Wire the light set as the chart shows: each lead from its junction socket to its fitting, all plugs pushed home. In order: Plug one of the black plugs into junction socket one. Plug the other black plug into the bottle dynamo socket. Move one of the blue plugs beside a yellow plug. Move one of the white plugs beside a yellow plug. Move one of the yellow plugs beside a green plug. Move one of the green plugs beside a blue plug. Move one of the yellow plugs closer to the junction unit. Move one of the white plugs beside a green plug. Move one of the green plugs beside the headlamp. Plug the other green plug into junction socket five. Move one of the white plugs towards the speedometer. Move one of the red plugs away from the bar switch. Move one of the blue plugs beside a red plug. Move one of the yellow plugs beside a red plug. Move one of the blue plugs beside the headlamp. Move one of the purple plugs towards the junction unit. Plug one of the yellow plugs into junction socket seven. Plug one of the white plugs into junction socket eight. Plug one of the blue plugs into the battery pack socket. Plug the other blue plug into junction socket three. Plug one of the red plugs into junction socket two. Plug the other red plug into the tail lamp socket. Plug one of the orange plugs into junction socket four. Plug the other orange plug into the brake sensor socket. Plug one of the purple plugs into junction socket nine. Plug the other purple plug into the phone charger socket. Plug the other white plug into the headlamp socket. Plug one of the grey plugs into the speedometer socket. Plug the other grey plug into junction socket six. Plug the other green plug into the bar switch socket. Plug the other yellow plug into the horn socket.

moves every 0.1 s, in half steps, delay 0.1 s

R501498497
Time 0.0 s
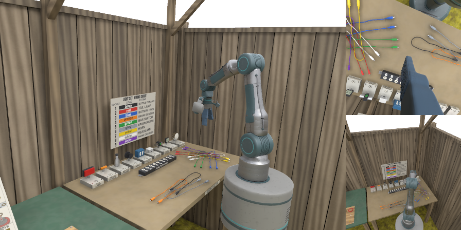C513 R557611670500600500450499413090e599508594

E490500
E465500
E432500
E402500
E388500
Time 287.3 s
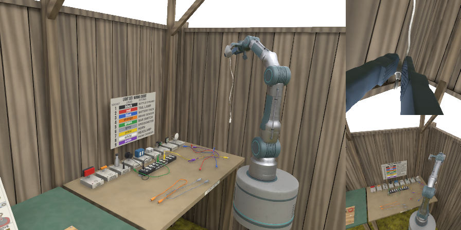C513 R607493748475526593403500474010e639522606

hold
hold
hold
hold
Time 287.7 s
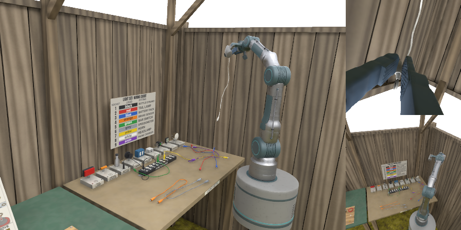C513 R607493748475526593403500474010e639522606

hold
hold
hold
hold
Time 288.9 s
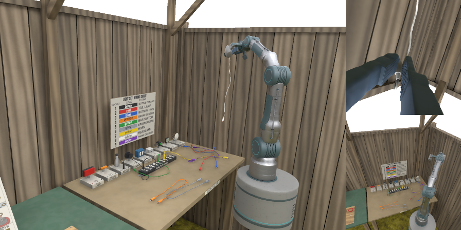C513 R607493748475526593403500474010e639522606

hold
hold
hold
hold
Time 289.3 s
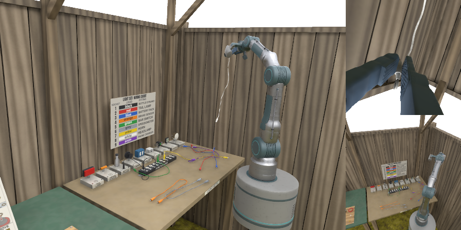C513 R607493748475526593403500474010e639522606

hold
hold
hold
hold
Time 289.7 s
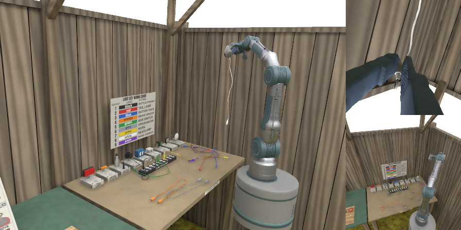C513 R607493748475526593403500474010e639522606

hold
hold
hold
hold
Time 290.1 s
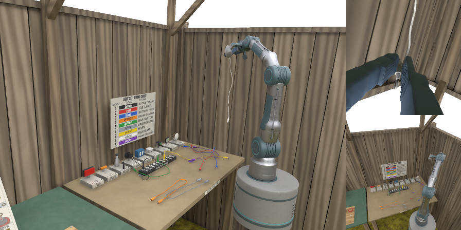C513 R607493748475526593403500474010e639522606

hold
hold
hold
hold
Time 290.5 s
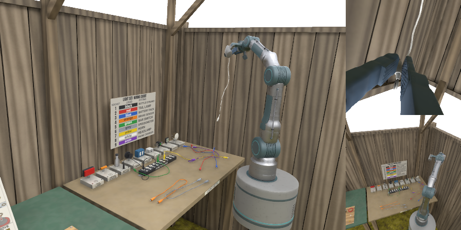C513 R607493748475526593403500474010e639522606

hold
hold
hold
hold
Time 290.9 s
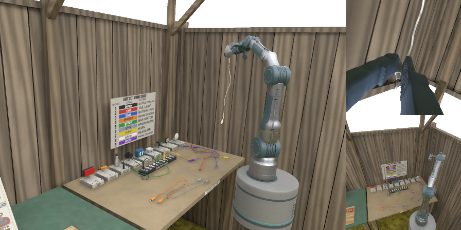C513 R607493748475526593403500474010e639522606

hold
hold
hold
hold
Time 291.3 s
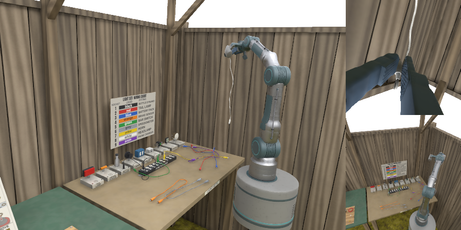C513 R607493748475526593403500474010e639522606

hold
hold
hold
hold
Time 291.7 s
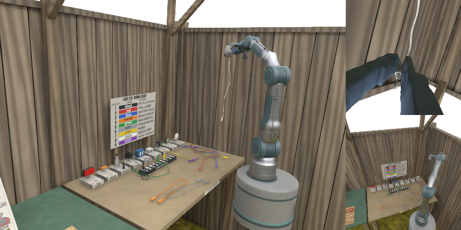C513 R607493748475526593403500474010e639522606

hold
hold
hold
hold
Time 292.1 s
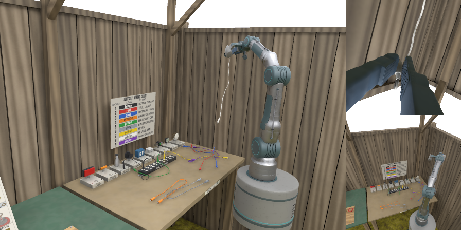C513 R607493748475526593403500474010e639522606

hold
hold
hold
hold
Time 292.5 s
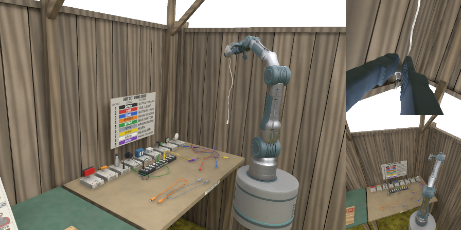C513 R607493748475526593403500474010e639522606

hold
hold
hold
hold
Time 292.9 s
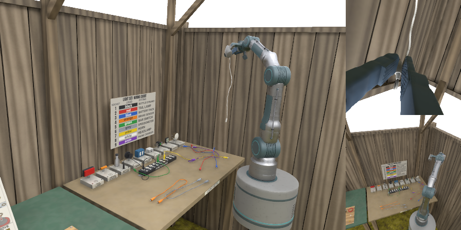C513 R607493748475526593403500474010e639522606

hold
hold
hold
hold
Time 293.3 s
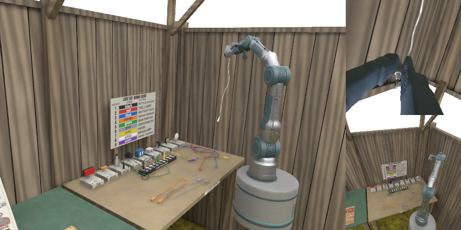C513 R607493748475526593403500474010e639522606

hold
hold
hold
hold
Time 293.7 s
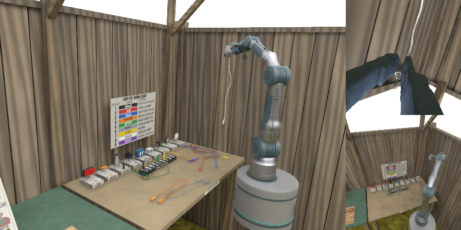C513 R607493748475526593403500474010e639522606

hold
hold
hold
hold
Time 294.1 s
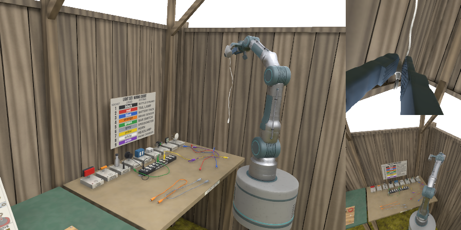C513 R607493748475526593403500474010e639522606

hold
hold
hold
hold
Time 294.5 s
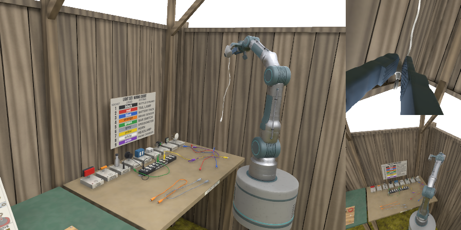C513 R607493748475526593403500474010e639522606

hold
hold
hold
hold
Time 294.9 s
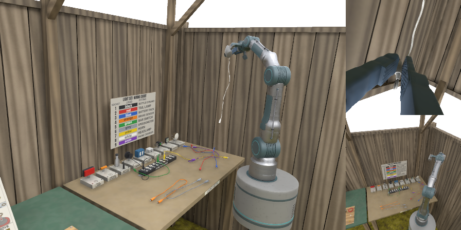C513 R607493748475526593403500474010e639522606

hold
hold
hold
hold
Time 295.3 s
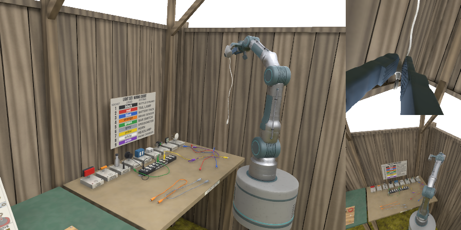C513 R607493748475526593403500474010e639522606

hold
hold
hold
hold
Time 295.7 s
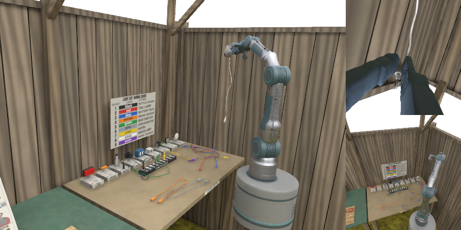C513 R607493748475526593403500474010e639522606

hold
hold
hold
hold
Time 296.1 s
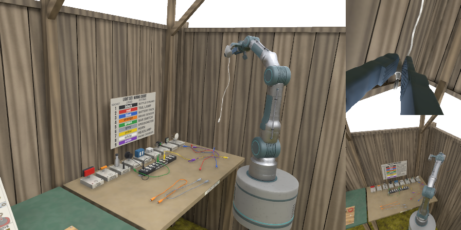C513 R607493748475526593403500474010e639522606

hold
hold
hold
hold
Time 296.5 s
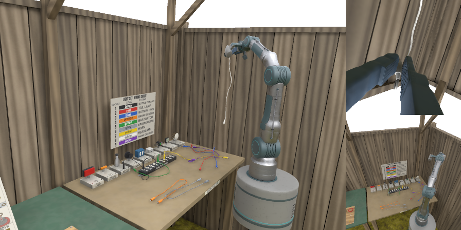C513 R607493748475526593403500474010e639522606

hold
hold
hold
hold
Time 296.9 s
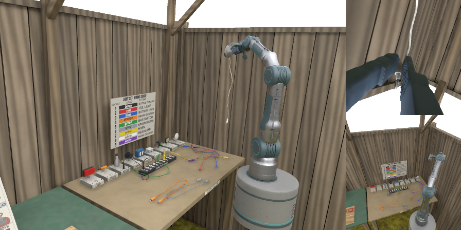C513 R607493748475526593403500474010e639522606

hold
hold
hold
hold
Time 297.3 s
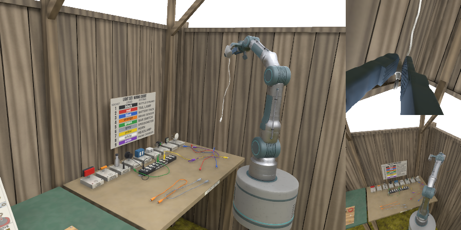C513 R607493748475526593403500474010e639522606

hold
hold
hold
hold
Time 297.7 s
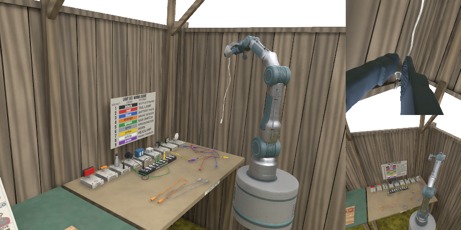C513 R607493748475526593403500474010e639522606

hold
hold
hold
hold
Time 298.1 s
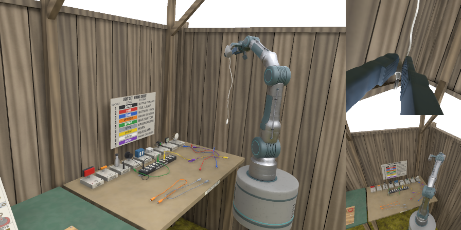C513 R607493748475526593403500474010e639522606

hold
hold
hold
hold
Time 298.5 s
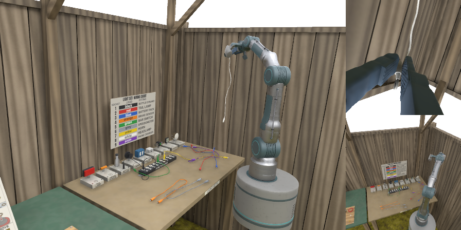C513 R607493748475526593403500474010e639522606

hold
hold
hold
hold
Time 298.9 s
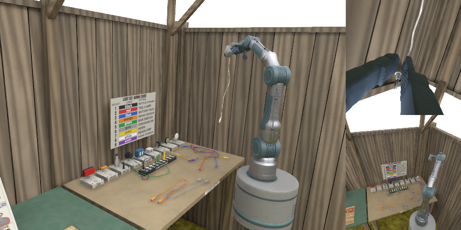C513 R607493748475526593403500474010e639522606

hold
hold
hold
hold
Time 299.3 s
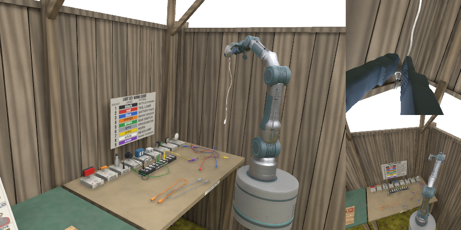C513 R607493748475526593403500474010e639522606

hold
hold
hold
hold
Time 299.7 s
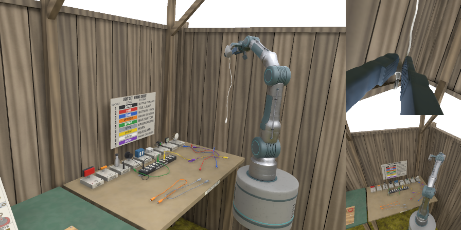C513 R607493748475526593403500474010e639522606

hold
hold
hold
hold
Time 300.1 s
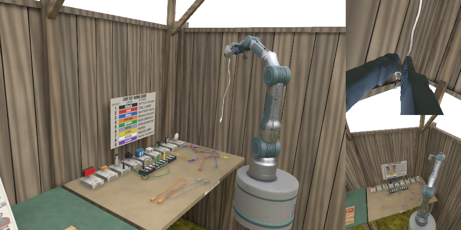C513 R607493748475526593403500474010e639522606

hold
hold
hold
hold
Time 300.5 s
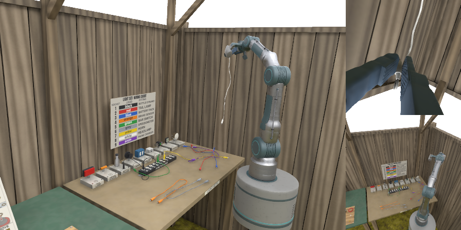C513 R607493748475526593403500474010e639522606

hold
hold
hold
hold
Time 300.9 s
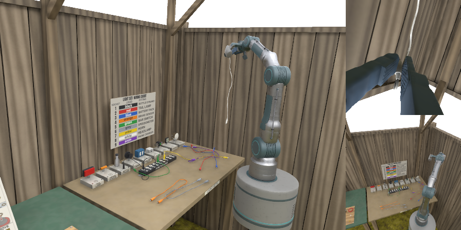C513 R607493748475526593403500474010e639522606

hold
hold
hold
hold
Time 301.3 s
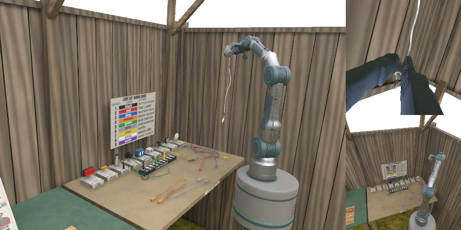C513 R607493748475526593403500474010e639522606

hold
hold
hold
hold
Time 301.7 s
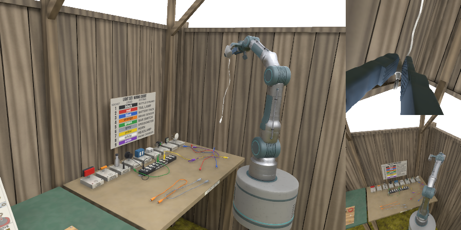C513 R607493748475526593403500474010e639522606

hold
hold
hold
hold
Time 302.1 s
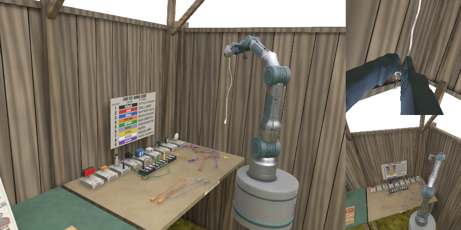C513 R607493748475526593403500474010e639522606

hold
hold
hold
hold
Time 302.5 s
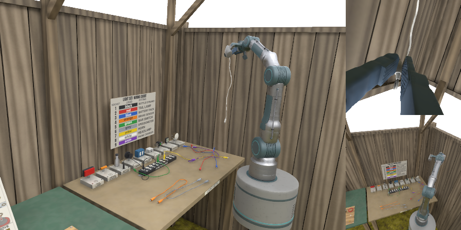C513 R607493748475526593403500474010e639522606

hold
hold
hold
hold
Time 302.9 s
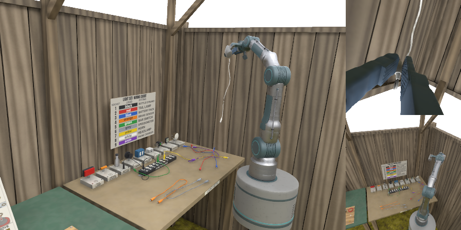C513 R607493748475526593403500474010e639522606

hold
hold
hold
hold
